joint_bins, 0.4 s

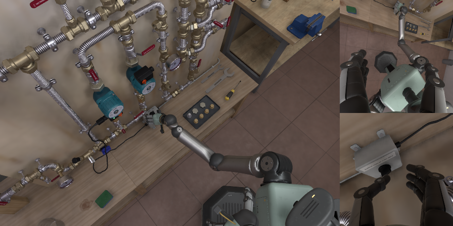R joints 32 7 33 70 18 -57 -82, 691 -600 727, 56 -38 -74, 78 52 33, 36, tips 0 -23 144, 23 31 146, 0 30 146, -23 30 146. L joints 170 12 -135 70 84 90 -1, 333 -27 1416, 7 -43 -90, -60 -74 30, 126, tips 0 76 145, 23 -74 147, 0 -74 147, -23 -74 147. Torso joints 628. Camera 512 15 2203, 4 -40 -91, -100 -8 -1

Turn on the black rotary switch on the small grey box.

86 97 123 211 129 131 127 148 128 111 128 128 139 128 128 139 128 128 139 128 128 128 128 128 128 128 128 255 128 128 128 128 128 128 128 128 128 128 128 128 128
